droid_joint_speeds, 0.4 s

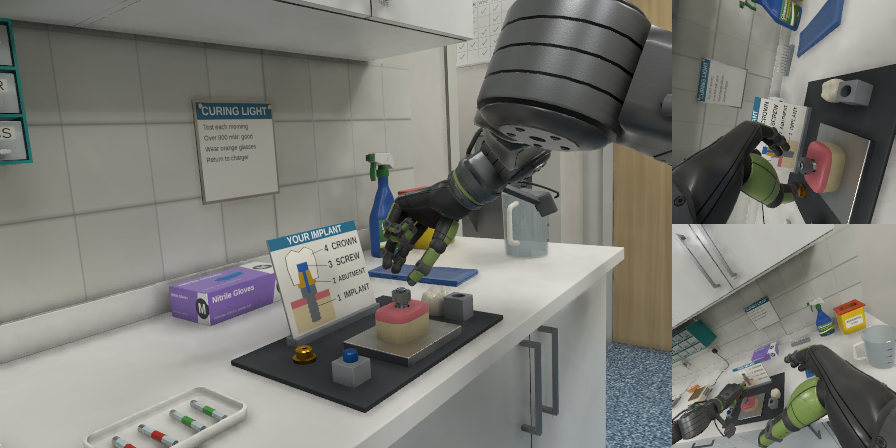R joints 78 45 -22 107 -96 82 -96, 479 -145 357, 9 89 -45, 99 -11 -2, 96, tips 15 -12 123, 21 106 124, 4 106 125, -13 107 122, -28 104 102. L joints 119 40 -118 103 54 -67 45, 596 242 116, 26 51 -82, -94 31 -11, 46, tips 15 -16 124, 23 -77 126, 6 -78 126, -10 -40 66, -22 -39 60. Torso joints 357. Camera 77 753 292, 79 -60 -14, -61 -79 -7

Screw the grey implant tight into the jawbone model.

[0.01, 0.00, 0.00, 0.00, 0.00, 0.00, 0.00, 0.00, 0.000, 0.000, 0.000, 0.000, 0.000, 0.000, 0.000, 0.000, 0.000, 0.000, 0.000, 0.000, 0.000, 0.000, 0.000, -0.04, -0.08, 0.08, -0.20, 0.22, -0.21, 0.46, 0.60, 0.000, -0.001, -0.001, 0.000, 0.006, -0.001, 0.000, 0.005, -0.001, 0.000, 0.000, 0.000, 0.000, 0.000, 0.000, -0.002]
